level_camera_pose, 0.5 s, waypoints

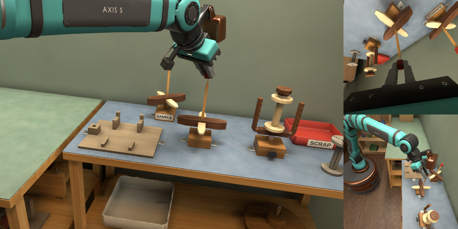R 118 220 758, 46 73 50, -74 1 67, 17. Camera 453, 3 43 90, 100 -8 0
R529555440546573550426501567017

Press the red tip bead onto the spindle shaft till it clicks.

R531562441546573550426501567000
